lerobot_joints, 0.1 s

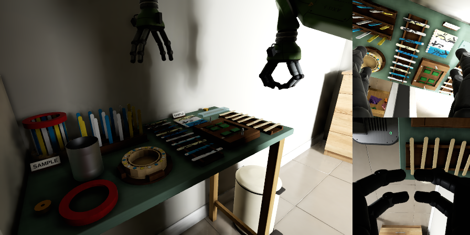R joints -3 -23 13 123 119 149 118, 317 -184 156, 0 1 -100, 100 7 0, 10, tips 18 -14 130, 18 12 129, -18 12 129, -18 -12 129. L joints -5 11 67 27 49 -133 163, 588 152 275, 0 0 -100, 32 -95 0, 126, tips 18 74 147, 18 -74 147, -18 -74 147, -18 74 147. Torso joints 841. Base. Camera -18 440 280, 81 -50 -33, -54 -84 -4
{"right_j1.pos": -2.9, "right_j2.pos": -22.8, "right_j3.pos": 12.7, "right_j4.pos": 123.4, "right_j5.pos": 119.5, "right_j6.pos": 149.1, "right_j7.pos": 118.0, "right_grip.pos": 8, "right_thumb_x.pos": 18.4, "right_thumb_y.pos": -14.2, "right_thumb_z.pos": 129.8, "right_index_x.pos": 18.4, "right_index_y.pos": 11.6, "right_index_z.pos": 129.4, "right_middle_x.pos": -18.4, "right_middle_y.pos": 11.6, "right_middle_z.pos": 129.4, "right_ring_x.pos": -18.4, "right_ring_y.pos": -11.5, "right_ring_z.pos": 129.4, "left_j1.pos": -5.1, "left_j2.pos": 11.1, "left_j3.pos": 66.7, "left_j4.pos": 27.4, "left_j5.pos": 49.0, "left_j6.pos": -132.9, "left_j7.pos": 162.7, "left_grip.pos": 100, "left_thumb_x.pos": 18.4, "left_thumb_y.pos": 74.0, "left_thumb_z.pos": 146.6, "left_index_x.pos": 18.4, "left_index_y.pos": -74.1, "left_index_z.pos": 146.5, "left_middle_x.pos": -18.4, "left_middle_y.pos": -74.1, "left_middle_z.pos": 146.5, "left_ring_x.pos": -18.4, "left_ring_y.pos": 74.1, "left_ring_z.pos": 146.5, "t1.pos": 841.5, "forward.pos": 0.0, "left.pos": 0.0, "turn_left.pos": 0.0}

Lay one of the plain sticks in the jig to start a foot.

{"right_j1.pos": -2.8, "right_j2.pos": -23.1, "right_j3.pos": 13.6, "right_j4.pos": 123.2, "right_j5.pos": 118.6, "right_j6.pos": 150.2, "right_j7.pos": 117.2, "right_grip.pos": 11, "right_thumb_x.pos": 18.4, "right_thumb_y.pos": -14.9, "right_thumb_z.pos": 130.6, "right_index_x.pos": 18.4, "right_index_y.pos": 14.6, "right_index_z.pos": 130.3, "right_middle_x.pos": -18.4, "right_middle_y.pos": 14.6, "right_middle_z.pos": 130.3, "right_ring_x.pos": -18.4, "right_ring_y.pos": -14.5, "right_ring_z.pos": 130.3, "left_j1.pos": -5.2, "left_j2.pos": 11.0, "left_j3.pos": 67.1, "left_j4.pos": 27.3, "left_j5.pos": 49.3, "left_j6.pos": -133.4, "left_j7.pos": 163.0, "left_grip.pos": 100, "left_thumb_x.pos": 18.4, "left_thumb_y.pos": 74.0, "left_thumb_z.pos": 146.6, "left_index_x.pos": 18.4, "left_index_y.pos": -74.1, "left_index_z.pos": 146.5, "left_middle_x.pos": -18.4, "left_middle_y.pos": -74.1, "left_middle_z.pos": 146.5, "left_ring_x.pos": -18.4, "left_ring_y.pos": 74.1, "left_ring_z.pos": 146.5, "t1.pos": 818.4, "forward.pos": -0.1, "left.pos": 0.0, "turn_left.pos": 0.0}
